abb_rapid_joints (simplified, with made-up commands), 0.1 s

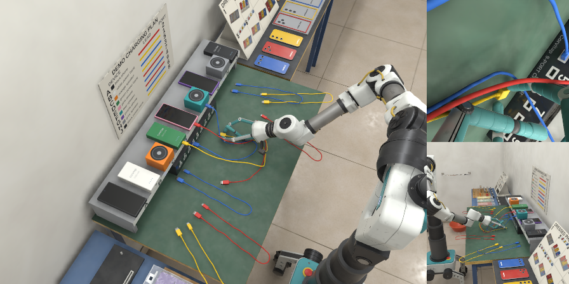R joints 25 63 -72 102 -30 -32 101, 605 -294 4, 83 12 -55, 54 8 84, 50, tips 0 53 154, 17 11 200, -17 10 200. Torso joints 433. Base. Camera 223 572 1385, 25 -49 -83, -90 -44 -1
MoveAbsJ [24.9,63.1,-72.3,101.7,-29.9,-31.7,101.0], v10, fine, tool0;
g_MoveTo 49.6;
Set_thumb [0.0,53.5,154.0];
Set_index [17.0,10.9,199.6];
Set_middle [-17.3,9.9,199.7];
Set_torso [433.3];
Set_base [0.0,0.0,0.0];

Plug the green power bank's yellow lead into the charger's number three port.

MoveAbsJ [24.9,63.1,-72.3,101.6,-29.8,-31.7,101.0], v10, fine, tool0;
g_MoveTo 46.9;
Set_index [13.3,7.8,199.6];
Set_middle [-13.2,7.8,199.8];
Set_base [0.0,-0.1,0.0];
